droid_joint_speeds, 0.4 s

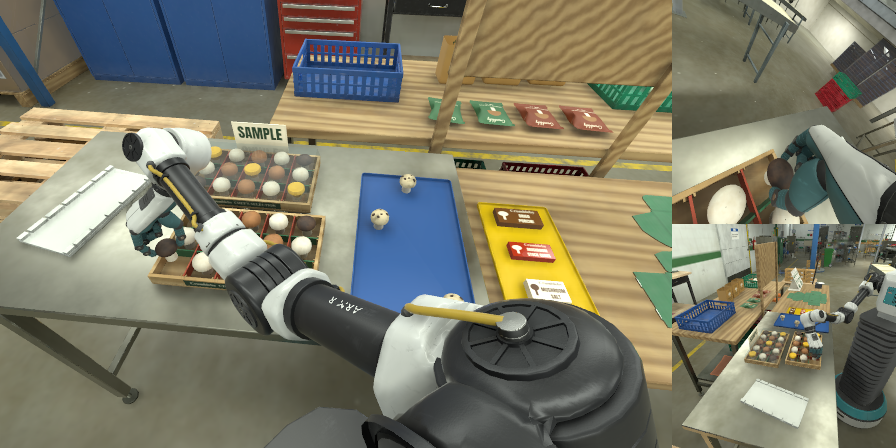R joints 53 -4 59 33 -98 -65, 615 -97 934, 0 0 -100, 23 97 0, 25, tips 13 18 124, 15 72 126, 6 44 66, -10 42 59, -22 40 54. Torso joints 369. Base. Head -43 46. Camera 63 -57 1471, 49 -47 -73, -68 -73 2

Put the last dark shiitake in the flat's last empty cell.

[-0.05, 0.01, -0.17, -0.01, 0.18, -0.12, 0.90, 0.000, 0.000, 0.000, 0.000, 0.000, 0.000, 0.000, 0.000, 0.000, 0.000, 0.000, 0.000, 0.000, 0.000, 0.000, 0.000, 0.000, 0.000, 0.000, 0.00, 0.00]
